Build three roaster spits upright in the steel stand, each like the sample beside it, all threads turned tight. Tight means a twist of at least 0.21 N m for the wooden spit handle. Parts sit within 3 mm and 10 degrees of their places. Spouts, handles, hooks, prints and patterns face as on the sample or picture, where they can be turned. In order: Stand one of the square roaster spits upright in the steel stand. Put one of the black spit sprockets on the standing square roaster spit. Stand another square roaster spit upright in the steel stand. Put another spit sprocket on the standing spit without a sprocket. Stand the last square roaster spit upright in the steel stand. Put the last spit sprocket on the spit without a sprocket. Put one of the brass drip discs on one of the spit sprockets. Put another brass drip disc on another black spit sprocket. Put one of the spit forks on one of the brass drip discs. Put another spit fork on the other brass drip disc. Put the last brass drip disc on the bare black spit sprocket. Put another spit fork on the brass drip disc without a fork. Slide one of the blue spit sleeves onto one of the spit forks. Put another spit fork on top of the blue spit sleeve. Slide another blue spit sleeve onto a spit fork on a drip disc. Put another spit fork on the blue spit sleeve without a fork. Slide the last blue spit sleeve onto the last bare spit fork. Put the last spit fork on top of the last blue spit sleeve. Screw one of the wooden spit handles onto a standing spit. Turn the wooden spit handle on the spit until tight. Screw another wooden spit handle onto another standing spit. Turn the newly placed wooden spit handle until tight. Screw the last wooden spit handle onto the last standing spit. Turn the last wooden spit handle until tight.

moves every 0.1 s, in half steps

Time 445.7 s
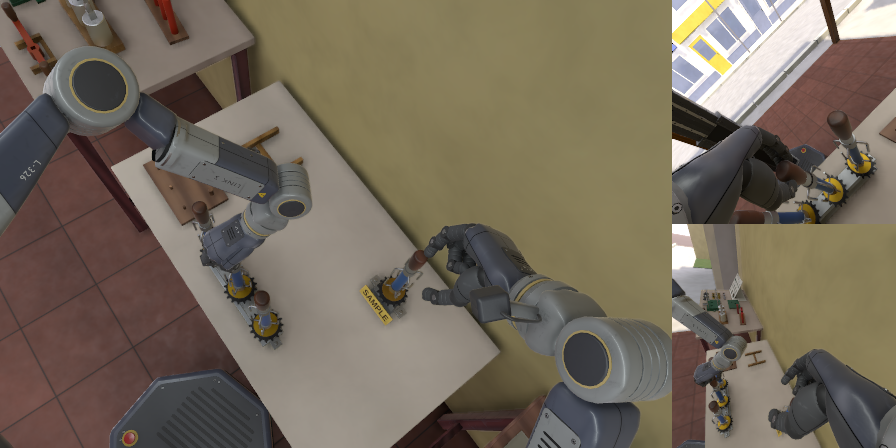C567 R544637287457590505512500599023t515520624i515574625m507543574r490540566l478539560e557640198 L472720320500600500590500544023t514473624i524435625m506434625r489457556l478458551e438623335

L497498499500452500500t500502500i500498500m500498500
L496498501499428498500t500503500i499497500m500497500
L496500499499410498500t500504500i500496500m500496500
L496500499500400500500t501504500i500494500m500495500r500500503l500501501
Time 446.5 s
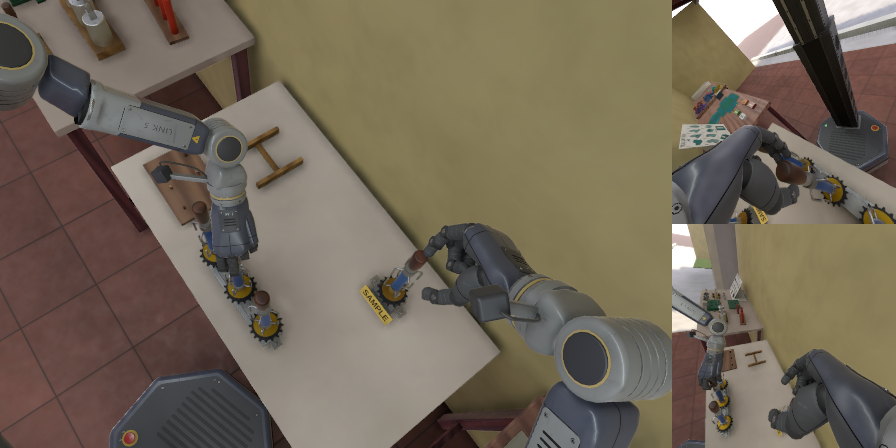C567 R544637287457590505512500599024t515520624i515574625m507543574r490540566l478539560e557640198 L472720320500600500476500597037t515479624i524427626m506427625r490459563l478461555e409624345

L497498497499400498500r501502503
L497498499500400500500r500500502l500500502
L497500499500400500500
L499500498499400498500l500499501
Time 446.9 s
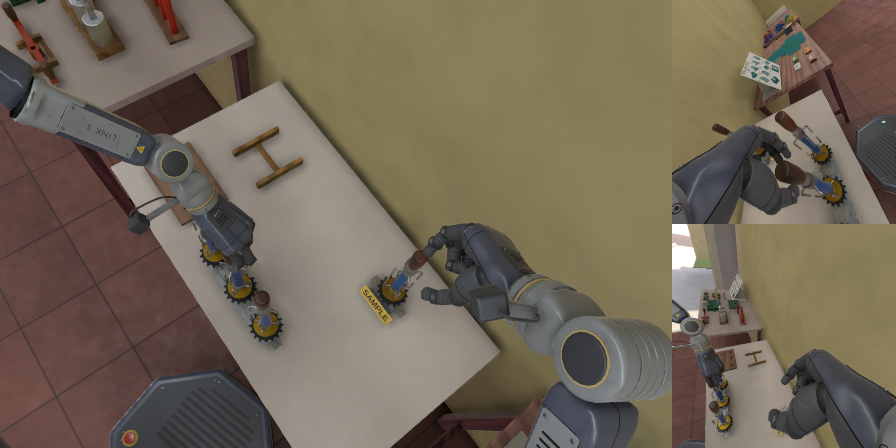C567 R543637287457590505512500599023t515520624i515574625m507543574r490540566l478539560e557640198 L471720320499600500421500561037t515479624i524427626m506427625r490460565l478461558e395617345

L501498497501404497500r500500501l501500502
L502498499502420499500
L502498499502436499500e552468492
L502498499502444499500
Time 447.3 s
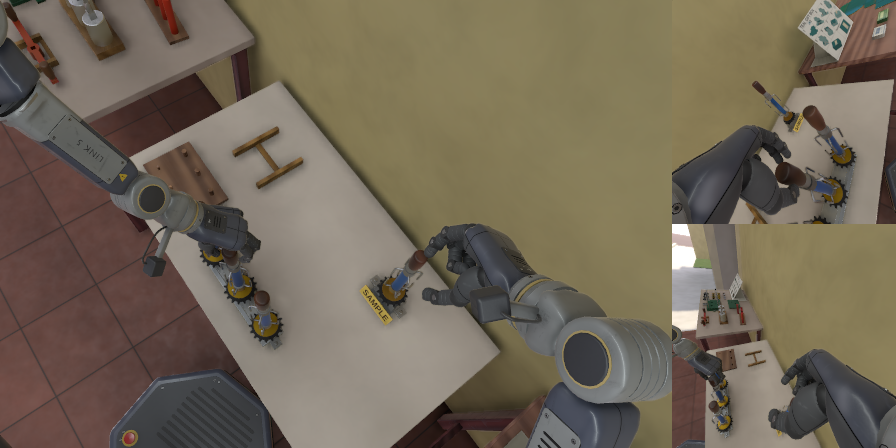C567 R544637287457590505512500599023t515520624i515574625m507543574r490540566l478539560e557640199 L472719319500600500400500497037t515479624i524427626m506427625r490460566l479461560e405605343

L499500503502440499500e517516501
L499498503501422497500e495552510
L496500501499406498500e477598513
L494500500500400500500e487614511
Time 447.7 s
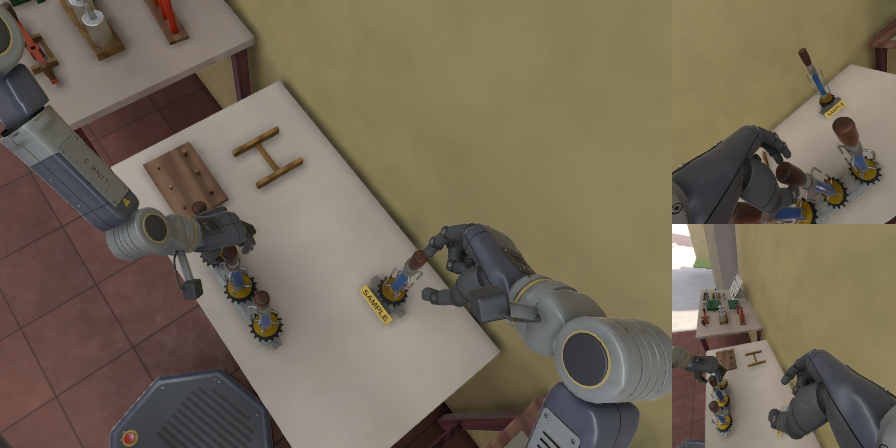C567 R544637287457590505512500599024t515520624i515574625m507543574r490540566l478539560e557640199 L472720320501600500421501439037t515479624i524427626m506427625r490460566l479461560e405616345

L494500500501406502500
L499500498501424502500
L501500497500448500500e531544492
L502500499502474499500
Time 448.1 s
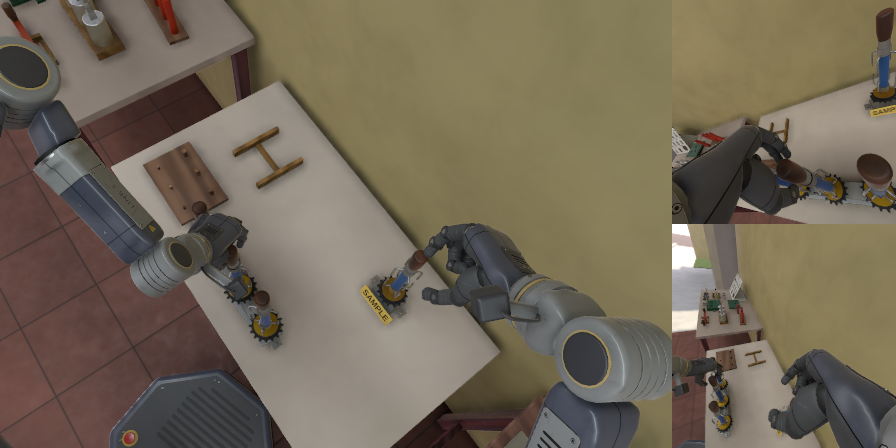C567 R544637287457590505512500599023t515520624i515574625m507543574r490540566l478539560e557640199 L471719320500600500459500409037t515479624i524427626m506427625r490460566l479461560e409633344

hold
hold
hold
hold
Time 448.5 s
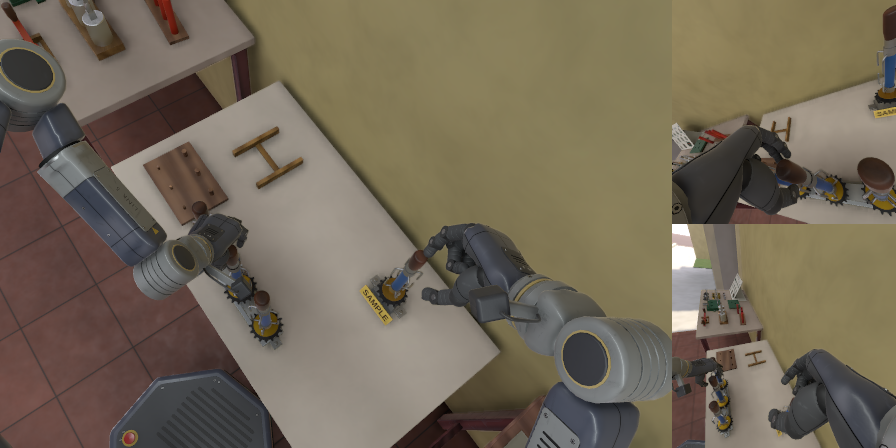C567 R544637287457590505512500599023t515520624i515574625m507543574r490540566l478539560e557640199 L471720320500600500460500408037t515479624i524427626m506427625r490460566l479461560e411634344

hold
hold
L498500501
L498500501
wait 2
Lt500496500i500506500m500505500
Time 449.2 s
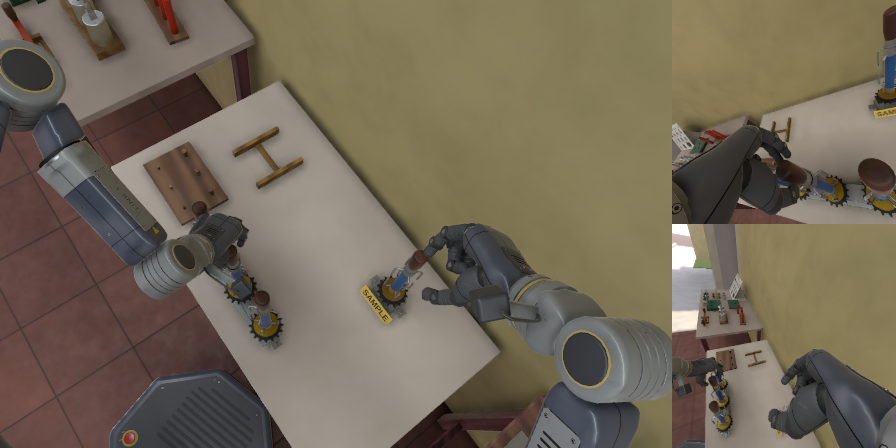C567 R544637287457590505512500599023t515520624i515574625m507543574r490540566l478539560e557640199 L472720320500600500460500408037t515479624i524427626m506427625r490460566l479461560e411634344

hold
Lt500496500i500506500m500505500
Lt500496500i499506500m500505500
Li500506500m500505500
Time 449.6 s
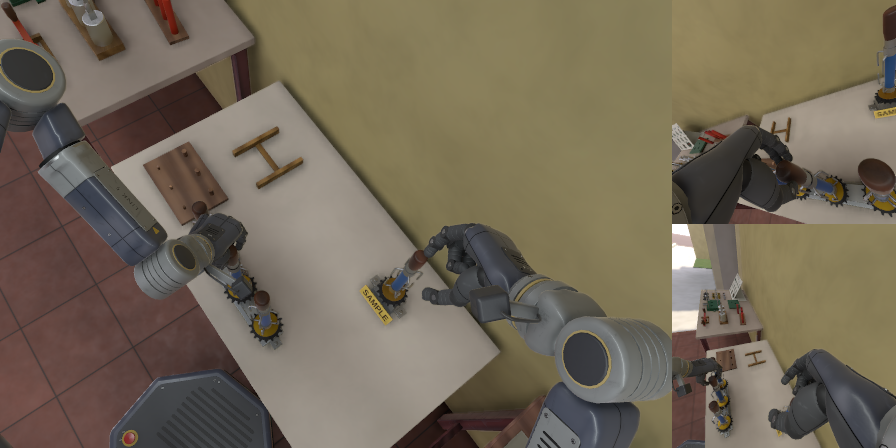C567 R544637287457590505512500599023t515520624i515574625m507543574r490540566l478539560e557640199 L472720320500600500460500408025t515475624i524435626m506434625r490460566l479461560e411634344

Lt500501500i500501500m500502500
Lt500494499i499503499m500501499r500500499l500499499
Lt501487497i499505498m500504498r500500497l500500498
Lt502482495i499508497m500507497l501500497
Li499509497r500500497l501500497
L497498499500508500500i498510497m500508497r500500497
L497498499500530500500r500500497l500500497
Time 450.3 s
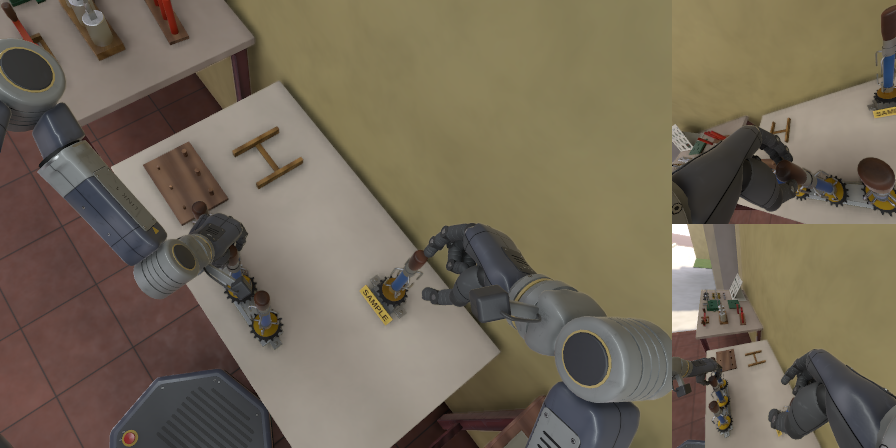C567 R544637287457590505512500599023t515520624i515574625m507543574r490540566l478539560e557640199 L472720320500600500458500409022t516473624i524436625m506435625r490460562l479461556e410633344

L497498499500556500500t501484496r500500497e468448510
L497498499500580500500e446442508
L497498499498594501500r500499497l500499498e422452506
L496498499500600500500
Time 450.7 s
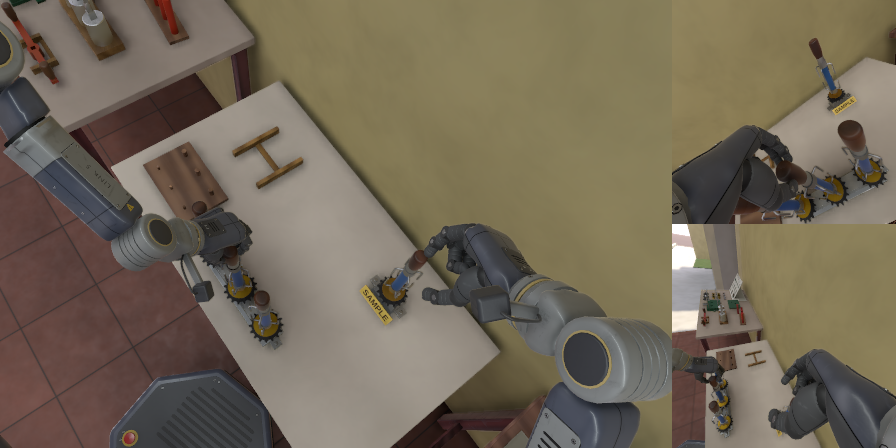C567 R544637287457590505512500599024t515520624i515574625m507543574r490540566l478539560e557640198 L472720320499600500416499445022t516473624i524436625m506435625r490460559l479461553e399623345

L496498501499602498500
L497498499499602498500r500499498l500499499
L501498497499602498500
L501498497500600500500
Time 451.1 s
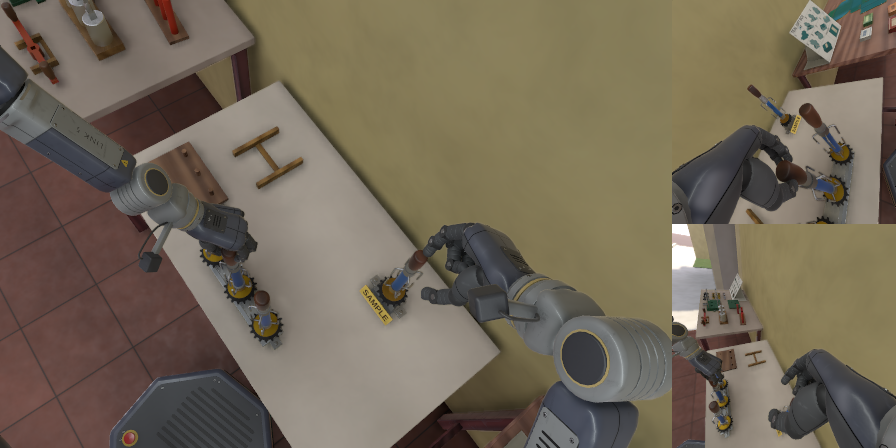C567 R543637287457590505512500599023t515520624i515574625m507543574r490540566l478539560e557640199 L472720320500600501402500520022t516473624i524436625m506435625r490459557l478459552e400609344

L499498498500600500500t500484496r499498499l500499499e551484495
L499498498498602501500e536522501
L497498497498602501500e521548506
L497498499500600500500e517570507
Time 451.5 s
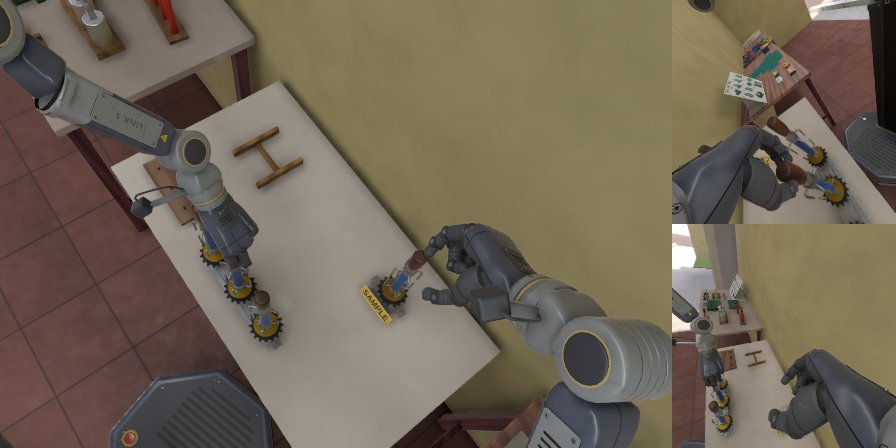C567 R544637287457590505512500599024t515520624i515574625m507543574r490540566l478539560e557640199 L472720320501600500444500583022t516473624i524436625m506436625r490457556l478458551e408611344

L497498499500600500500e534570502
L497498499501600502500e559554494
Re501498502 L499498498501600502500e573542486
L499500498501598502500
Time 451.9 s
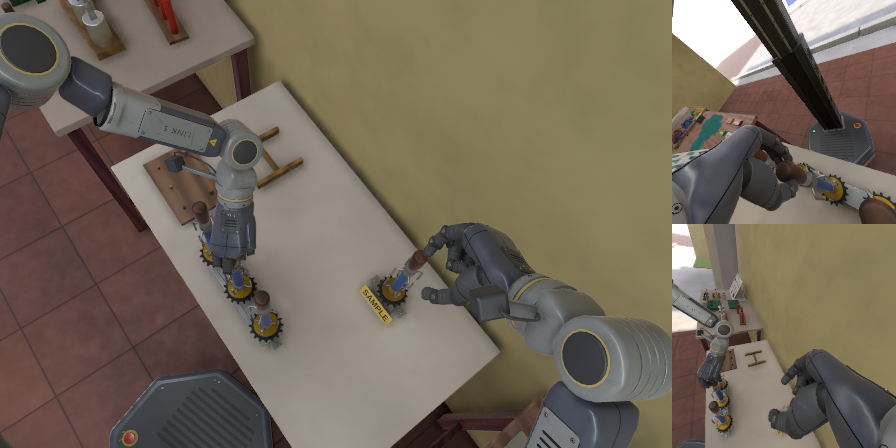C567 R544637287457590505512500599023t515520624i515574625m507543574r490540566l478539560e557640198 L472720320501600500518500598022t516473624i524436625m506436625r489457556l478458551e419623343

L499498496501598502500
L497498497500600500500
Re499500504 L497500497498594501500e557510474
L497498499500576500500
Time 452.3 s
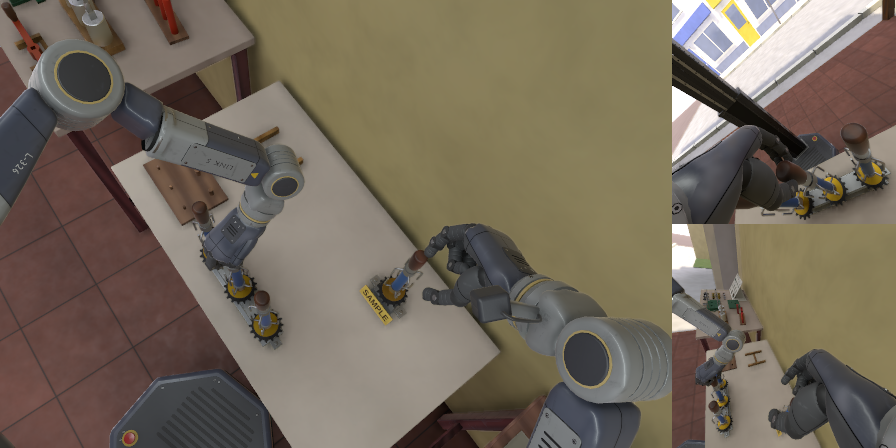C567 R544637287457590505512500599023t515520624i515574625m507543574r490540566l478539560e557640198 L472720320500600500580500560022t516473624i524436625m506436625r489457556l478458551e434625337

L497498497500552500500t499483495i499509498
L497498499500524500500
L497498499500506500500
hold
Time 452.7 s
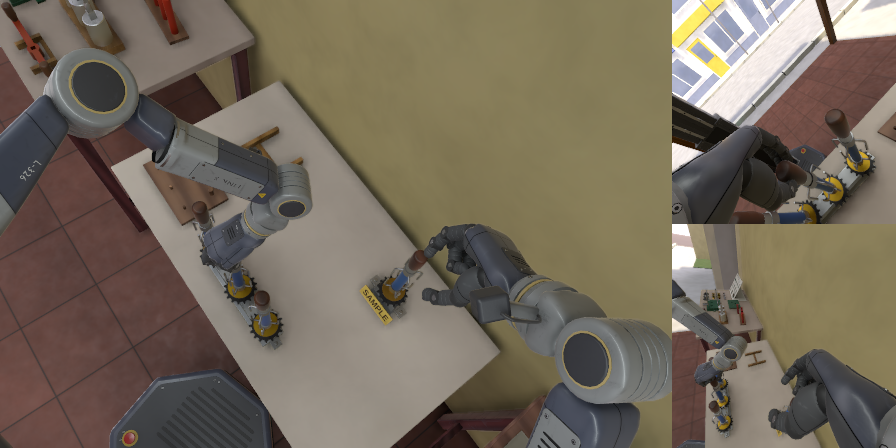C567 R544637287457590505512500599023t515520624i515574625m507543574r490540566l478539560e557640198 L472720320500600500592500539022t515473624i524436626m506435625r489457556l478458551e438624335

hold
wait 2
L495498497
hold
hold
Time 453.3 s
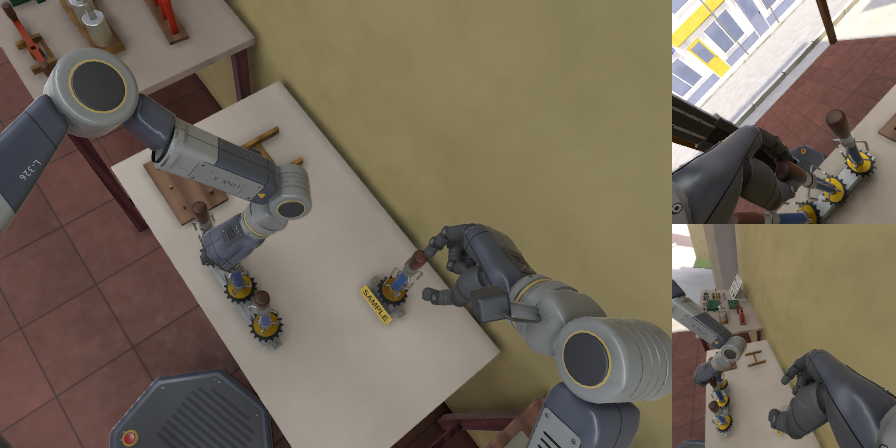C567 R544637287457590505512500599023t515520624i515574625m507543574r490540566l478539560e557640198 L472720320500600500592500540022t515473624i524436626m507435625r489457556l478458551e438624335

Lt501486496i499508498m499506498
L497498497500494500500t500494499i500503499m500503499
L497498497500474500500t500501500i500499500m500499500
L495498497500452500500t500502500i500498500m500498500
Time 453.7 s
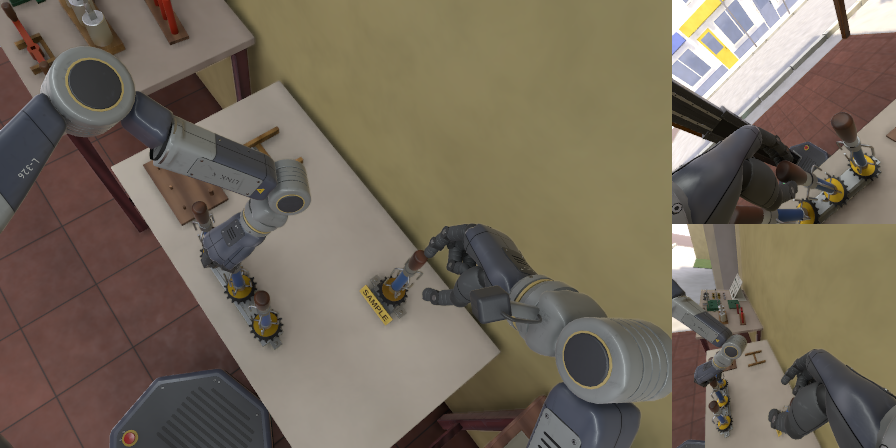C567 R544637287457590505512500599023t515520624i515574625m507543574r490540566l478539560e557640198 L472720319500600500586500552025t514475624i525435626m506434625r489457556l478458551e436625336

L496500499500428500500t500503500i499497500m500497500
L496500501499410498500t501503500i499496500m500496500
L496500501499402498500t501505500i500493500m500495500r500501504l500501503
L496498499500400500500t501503500m500496500
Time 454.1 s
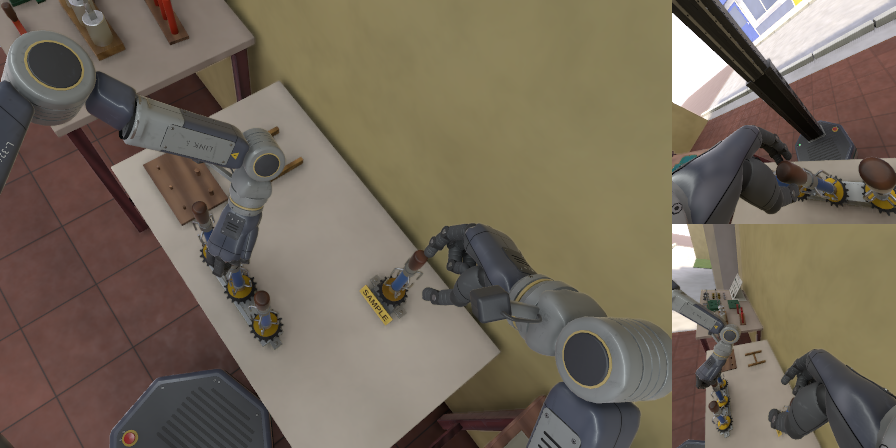C567 R544637287457590505512500599023t515520624i515574625m507543574r490540566l478539560e557640198 L472720320500600500533500594035t515479624i524429626m506429625r490458558l478459552e423627342

L495498497500400500500t500501500r500502507l501502506
L497498499500400500500r500500504
L497498499499400498500m500499500r500499503l500500503
L497498499499400498500r500500502l500500502
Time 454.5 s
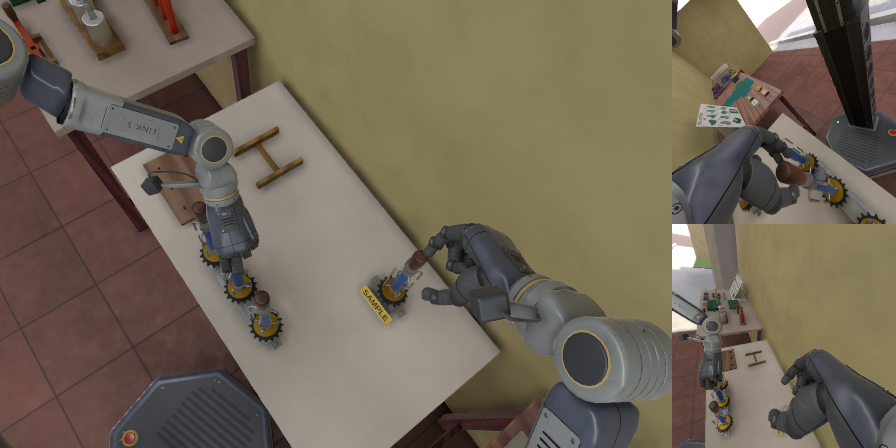C567 R544637287457590505512500599023t515520624i515574625m507543574r490540566l478539560e557640198 L472720320500600500458500591037t515479624i524427626m506427625r490458563l478460557e403625345

L497500499500400500500
L497500499502400499500
L499498498502400499500r500501501l501500501
L501498497499404498500
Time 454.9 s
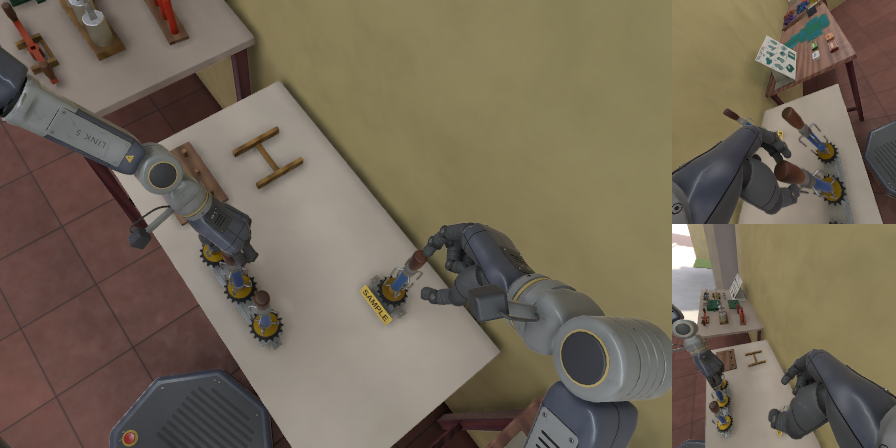C567 R543637287457590505512500599023t515520624i515574625m507543574r490540566l478539560e557640198 L471720319499600500407499536037t515479624i524427626m506427625r490459565l478461559e396614345

L501498497499424498500r500501501
L503498501501446497500e548470491
L501498502502456499500e524492497
L496500501502456499500e515506500
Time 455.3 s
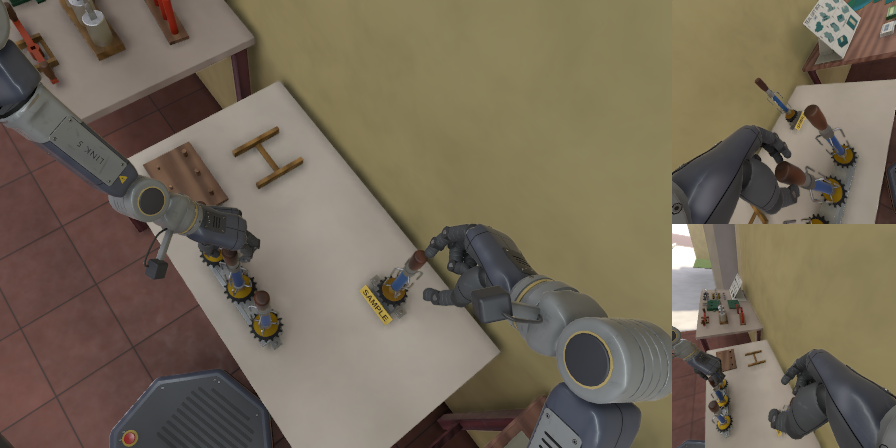C567 R544637287457590505512500599023t515520624i515574625m507543574r490540566l478539560e557640199 L472720320500600500400500494037t515479624i524427626m506427625r490460566l479461559e406606343

L498498501502446499500e508522504
L499498498499424498500e491556511
L497500499500406500500e474608512
L496502499501400502500
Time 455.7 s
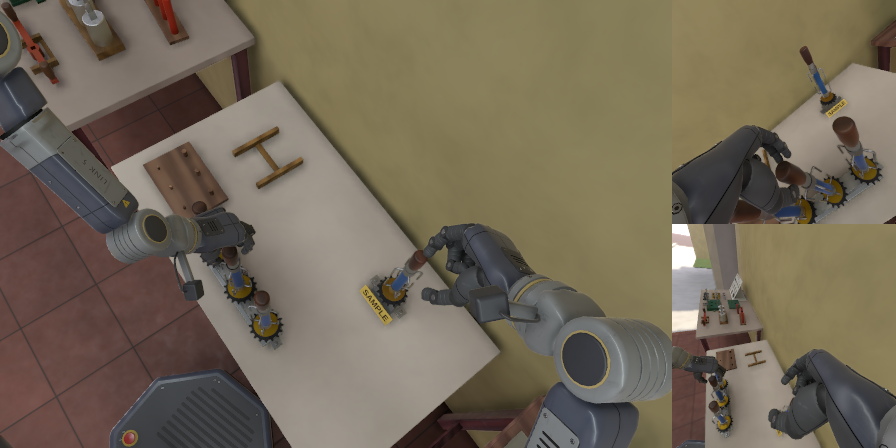C567 R544637287457590505512500599024t515520624i515574625m507543574r490540566l478539560e557640199 L472720320500600500422500438037t515479624i524427626m506427625r490460566l479461559e403619345

L496500499501408502500
L500498500500426500500
L500500500502450499500
L500500500502476499500
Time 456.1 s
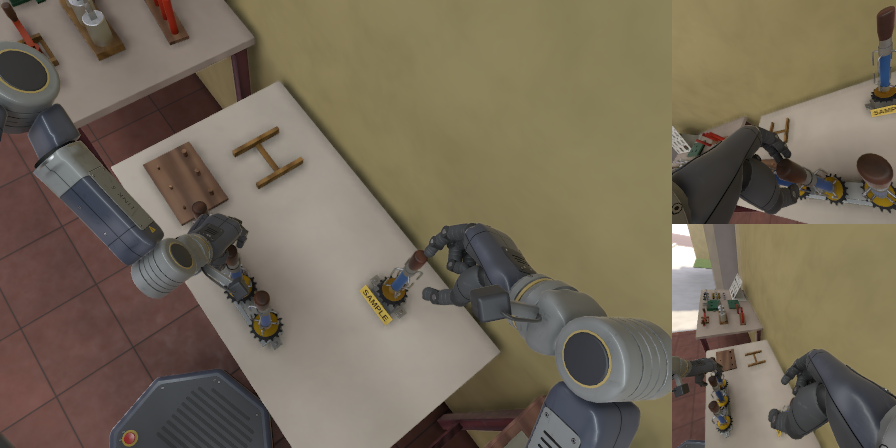C567 R544637287457590505512500599023t515520624i515574625m507543574r490540566l478539560e557640199 L471720319500600500459500409037t515479624i524427626m506427625r490460566l479461559e408635344

hold
hold
hold
hold
hold
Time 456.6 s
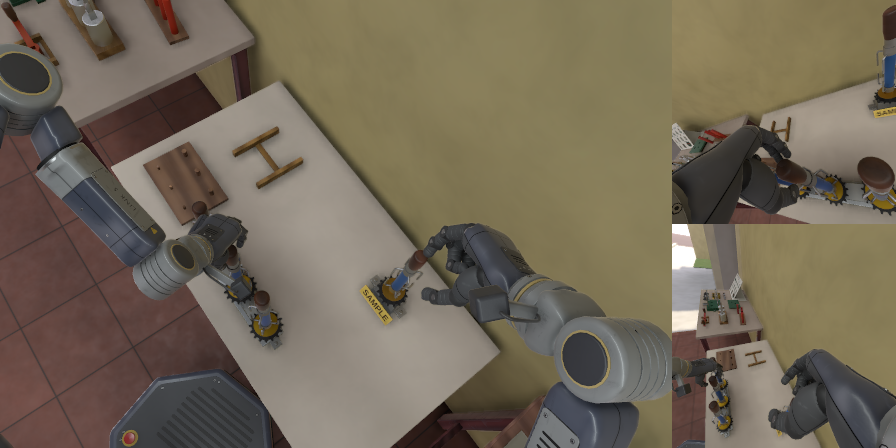C567 R544637287457590505512500599023t515520624i515574625m507543574r490540566l478539560e557640199 L471720320500600500460500408037t515479624i524427626m506427625r490460566l479461559e409636344

L500500500
hold
hold
hold
Lt500495500i499507499m500505500
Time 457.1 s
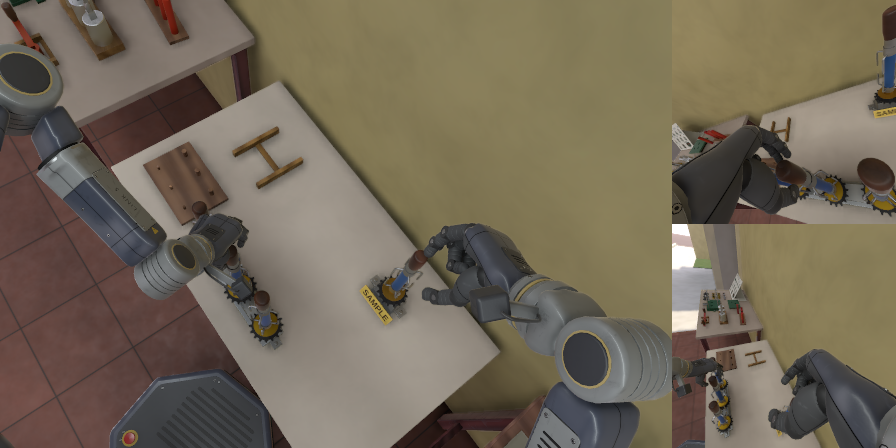C567 R544637287457590505512500599023t515520624i515574625m507543574r490540566l478539560e557640199 L472720320500600500460500408037t515479624i524427626m506427625r490460566l479461559e409636344

hold
Lt500495500i500506500m500505500
Lt500496500i500504500m500505500
Lt500496500i500505500m500505500
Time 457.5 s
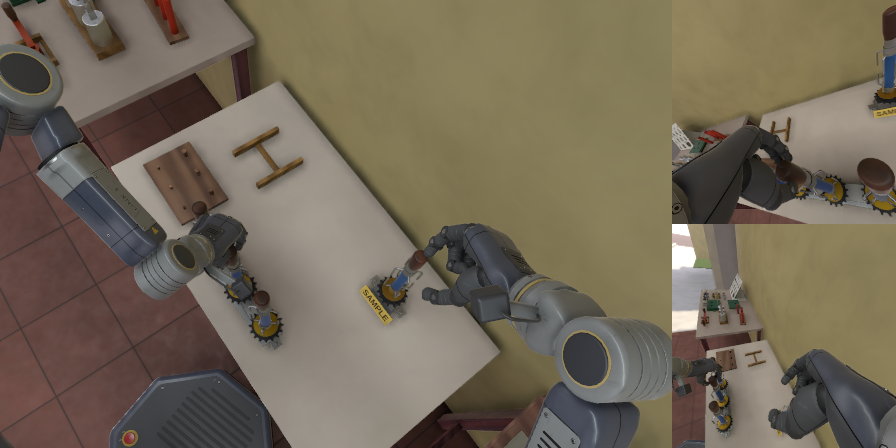C567 R544637287457590505512500599023t515520624i515574625m507543574r490540566l478539560e557640199 L472720320500600500460500408025t515474625i524434626m506433625r490460566l479461559e409636344

Lt500499500i500501500m500501500
Lt501493498i500503499m500502499
Lt501486496i499506498m500505497r500500497l500500497
Lt502482495i499508498m500508497
Lt501484495r500500497l501500497
L497498499500510500500t501484495i498509497m499508497r500500497l501499498
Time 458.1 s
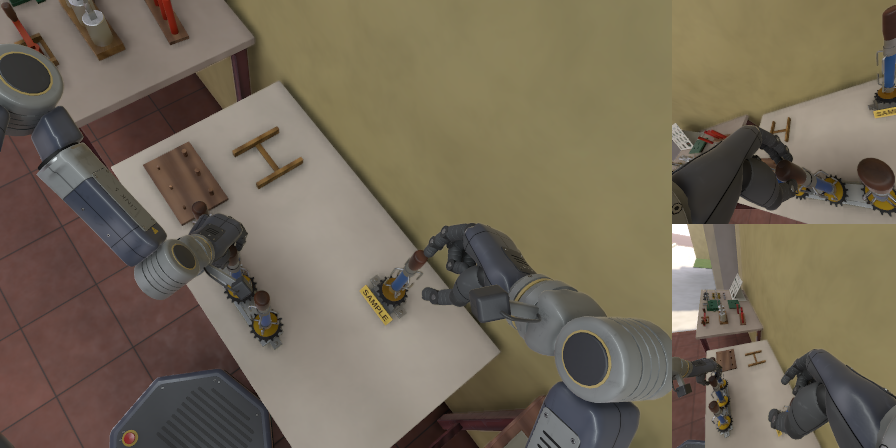C567 R544637287457590505512500599023t515520624i515574625m507543574r490540566l478539560e557640199 L472720320500600500460500408022t515472624i524435625m507434625r490460563l479461556e409636344

L497498499500532500500l501499498e483470505
L498498501500558500500r500500497l500500498
L497498499500582500500r500499497l500500498
L496498499500596500500e439436505
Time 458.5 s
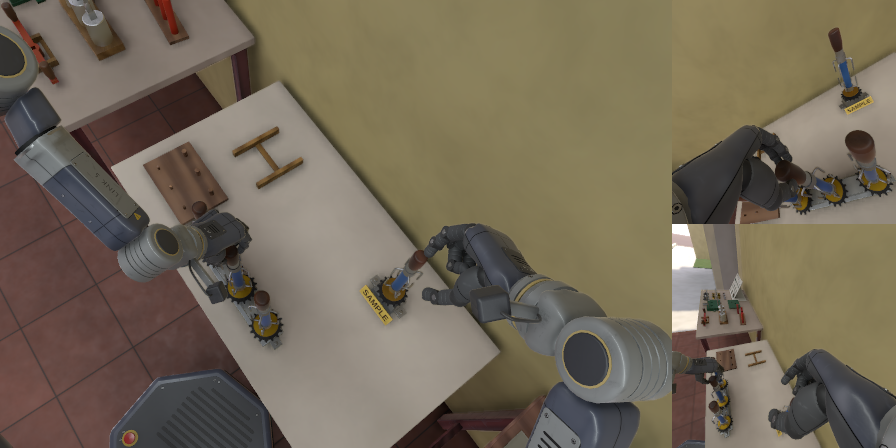C567 R544637287457590505512500599023t515520624i515574625m507543574r490540566l478539560e557640199 L472720320500600500433500426022t515472624i523435625m505435625r490460560l479460554e402627345

L496498499499602498500r500499498l500499498
L497498499499602498500e494418495
L497498499500600500500
L500498500500600500500t500484496r500499499l500499499
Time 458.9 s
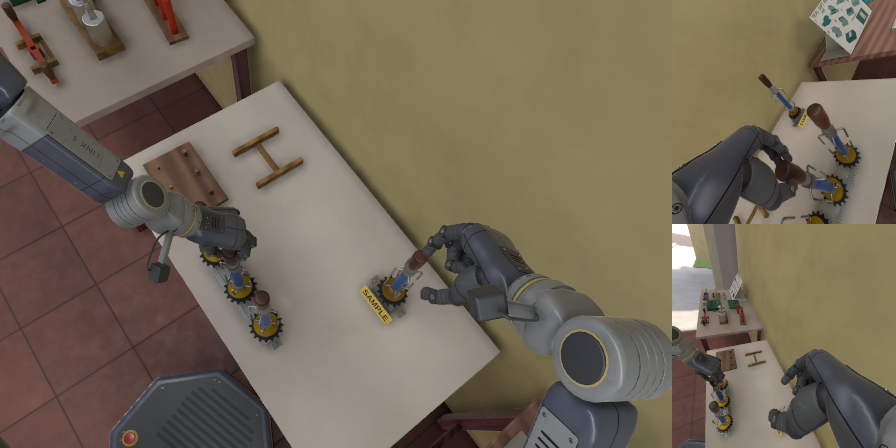C567 R543637287457590505512500599023t515520624i515574625m507543574r490540566l478539560e557640199 L471720320500600501400500502022t515472624i523435625m505435625r490459557l478459552e399611344

L500498500500602500500
L499498498500602500500e543496497
L499498498498600501500r500499499e528530504
L499498496498600501500e517556507
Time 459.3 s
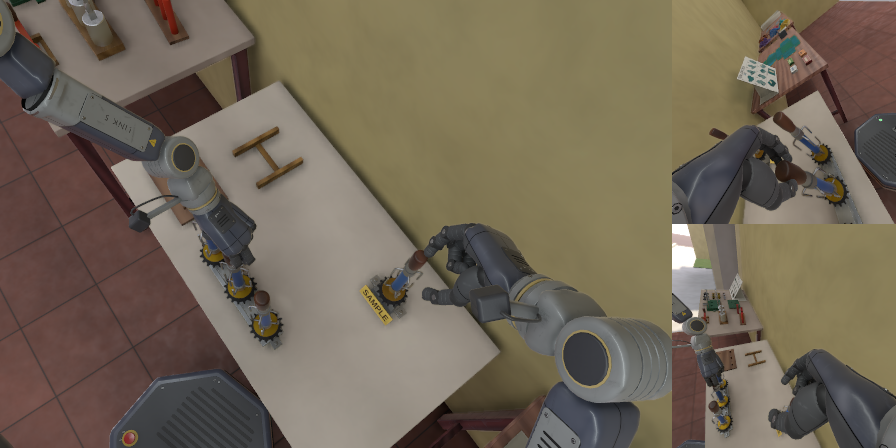C567 R544637287457590505512500599023t515520624i515574625m507543574r490540566l478539560e557640199 L472720320500600501424500565022t515472624i523435625m505435625r490458557l478458551e406610344

L499498498500602500500e523570505
L499498498500600500500e540570500
L499500498500600500500
L501500496500600500500
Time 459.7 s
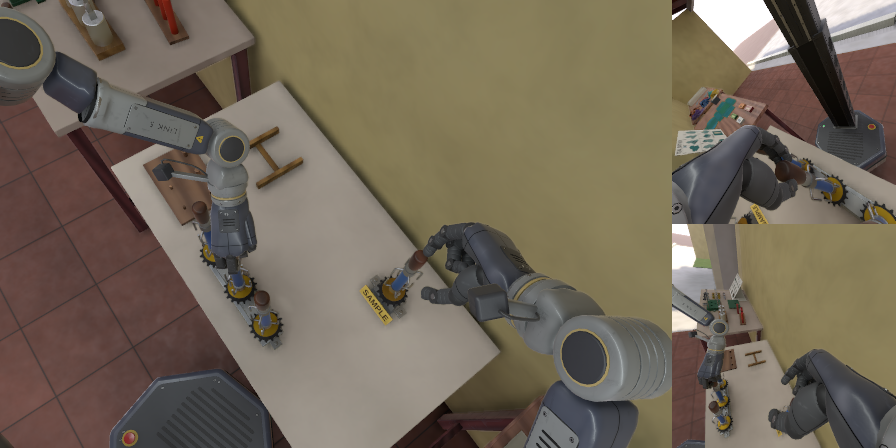C567 R543637288457590505512500599023t515520624i515574625m507543574r490540566l478539560e557640199 L471720320501600500500500600022t515472624i523435625m505435625r490458556l478458551e415622344

L501500496501600502500
L501498496501600502500e577520472
L499500496500600500500
L499500496500592500500
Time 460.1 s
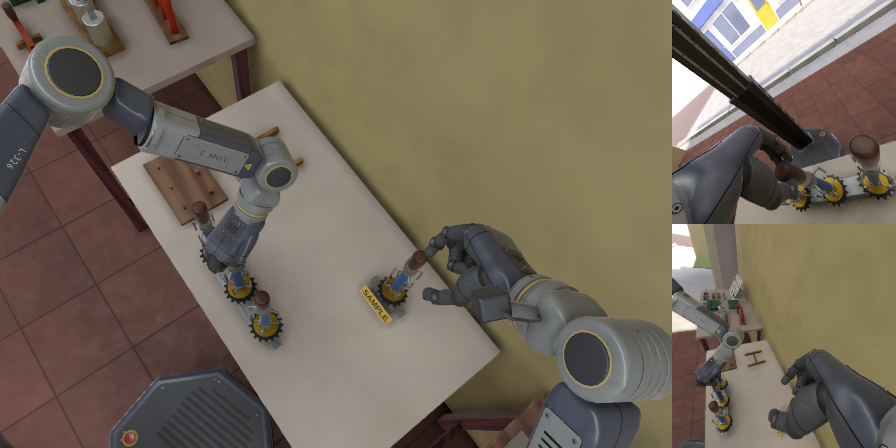C567 R544637287457590505512500599023t515520624i515574625m507543574r490540566l478539560e557640198 L472720320500600500569500572022t515472624i523435625m505435625r490458556l478458551e431625338

L499498496500574500500
L499498496500550500500
L497498497500522500500
Lt499483495m501507498r499499500
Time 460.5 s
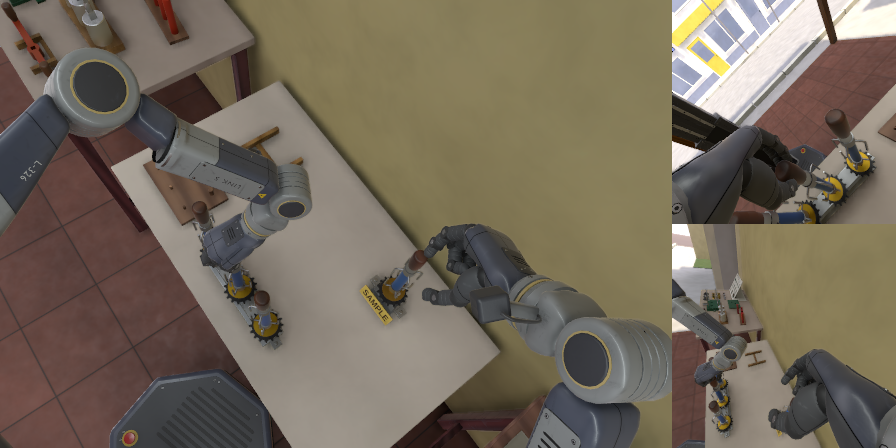C567 R544637287457590505512500599023t515520624i515574625m507543574r490540566l478539560e557640198 L472720320500600500592500540022t515472624i523435625m505435625r490458556l478458551e438623335

L497500497500500500500
hold
Lt500491498i500505499m500504499
L497498497500498500500t500499500i500501500m499501500
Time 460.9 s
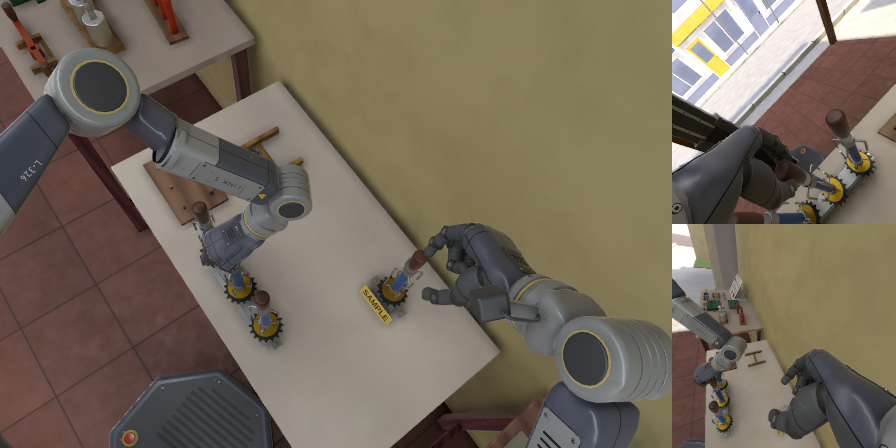C567 R544637287457590505512500599023t515520624i515574625m507543574r490540566l478539560e557640198 L472720320500600500592500539022t514472624i523435625m507434625r489457556l478458551e439624335

L497498497500488500500t500501500i500499500m499499500
L497500499500466500500t500502500i499497500m500497500
L497500499500442500500t500503500i499496500m500496500
L496500501500420500500t500505500i500494500m500495500r500501501l500501501
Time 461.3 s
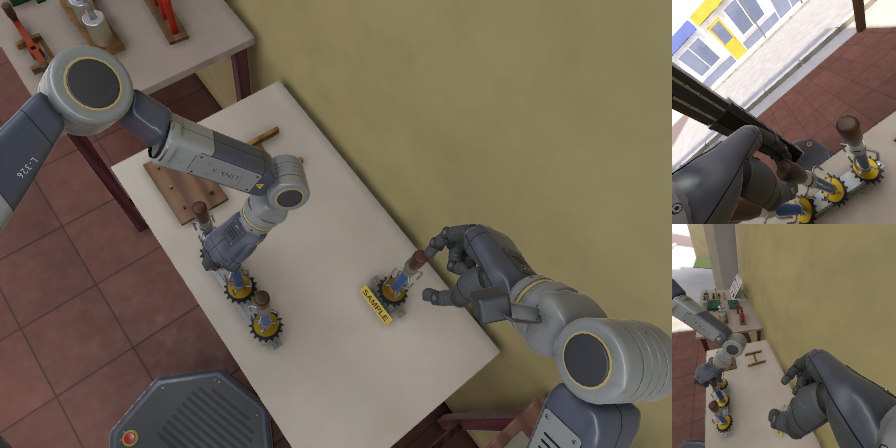C567 R544637287457590505512500599024t515520624i515574625m507543574r490540566l478539560e557640198 L472720319499600500579500561029t515475624i523432625m506431625r489457556l478458551e435625337

L496500501499404498500t500505500r501502505l501502503
L496498499499400498500t501503500r500501504l501502506
L496498499499400498500r500503504l500500504
L496498499500400500500r500501505l500500502
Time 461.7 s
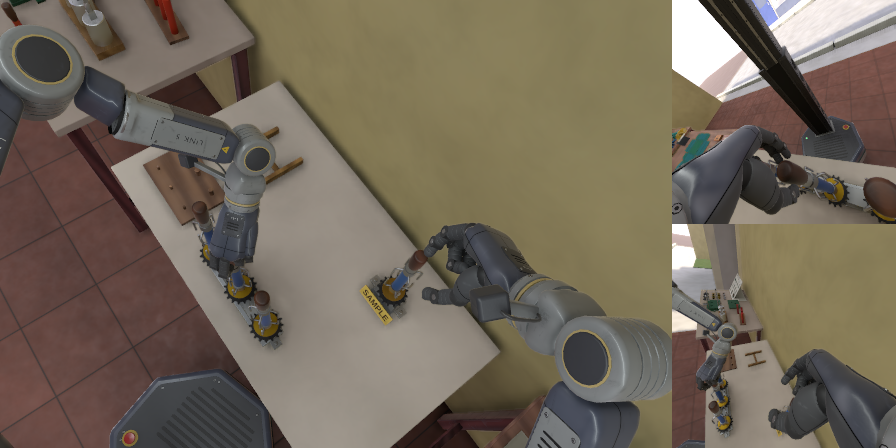C567 R544637287457590505512500599023t515520624i515574625m507543574r490540566l478539560e557640198 L472720320500600500516500599037t515479624i524427625m506428625r490459561l478460556e417626343

L496498499500400500500r500501505l500500502
L497500499500400500500r500499503
L497500499499400498500r500500502
L497498499501400497500r500500501l501500501
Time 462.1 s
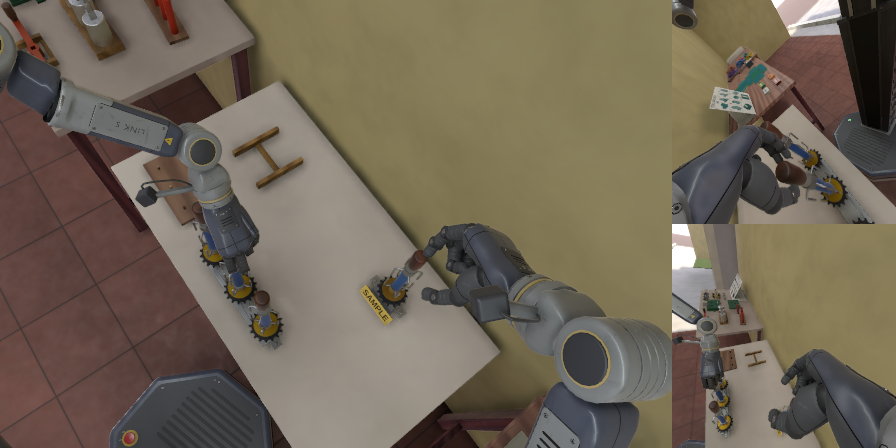C567 R544637287457590505512500599023t515520624i515574625m507543574r490540566l478539560e557640198 L472720320500600500443500582037t515480624i524427625m506428625r490460566l478460558e398622345

L499498498502400499500
L501498497500402500500
L501498497499412498500l500501501
L502498499501434497500
